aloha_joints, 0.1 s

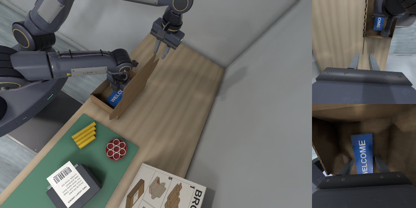R joints -48 74 3 43 -16 79 -34, 458 241 807, 0 -1 -100, 100 -3 0, 67. L joints 3 34 -15 41 -10 101 -110, 540 396 1012, 0 -4 -100, -100 4 0, 29. Torso joints 366. Base. Camera 651 -56 1461, -2 47 -88, 84 48 24
[0.058, 0.585, -0.255, 0.713, -0.166, 1.770, -1.913, 0.26, -0.839, 1.283, 0.050, 0.752, -0.287, 1.387, -0.587, 0.61, 0.366, 0.000, 0.000, 0.000]

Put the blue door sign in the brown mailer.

[0.058, 0.586, -0.255, 0.713, -0.166, 1.771, -1.913, 0.26, -0.839, 1.282, 0.050, 0.754, -0.288, 1.385, -0.586, 0.61, 0.366, 0.000, 0.000, 0.000]
